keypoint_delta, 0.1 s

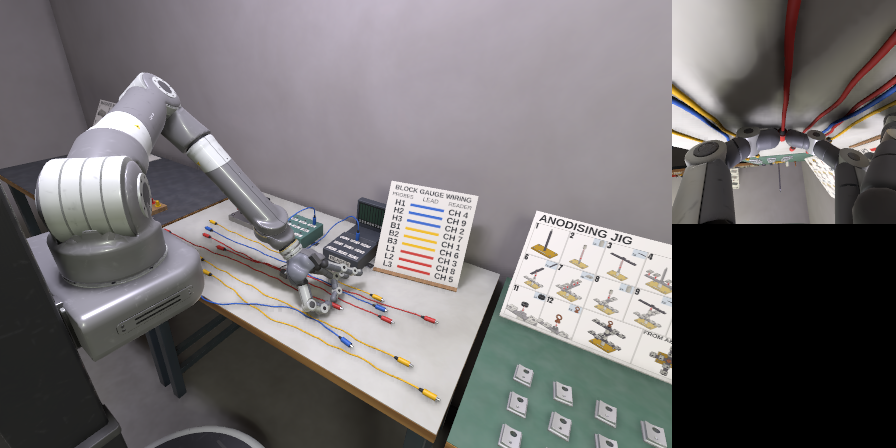R 20 657 730, 62 74 -26, 50 -12 85, 6, tips 0 -17 158, 30 125 157, 0 12 161, -30 121 161. Camera 667, 2 49 87, 100 -4 0

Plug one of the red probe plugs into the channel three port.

R500501500503499504498500495t500505498i500493506m500492496r500499500
